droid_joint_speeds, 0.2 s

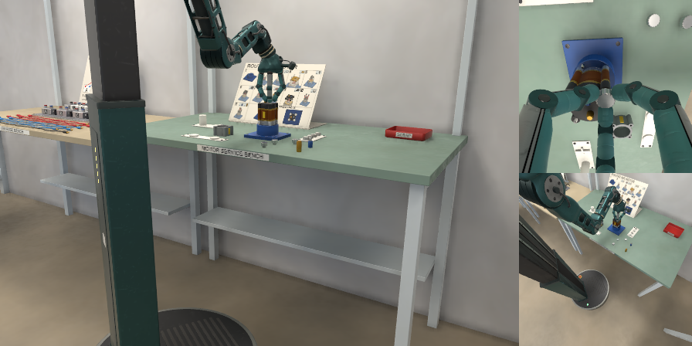R joints -39 24 89 -25 -82 -143, 477 268 1001, -1 0 -100, -100 2 1, 16, tips 0 -17 151, 14 8 151, -14 8 151. Torso joints 826. Base. Camera -300 -1185 1166, 43 86 -26, 89 -45 0

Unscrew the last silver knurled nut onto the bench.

[0.18, -0.10, 0.17, 0.78, 0.29, -1.18, 0.99, 0.000, 0.005, -0.005, -0.010, -0.005, -0.005, 0.010, -0.005, -0.005, 0.000, 0.000, 0.000, 0.00]
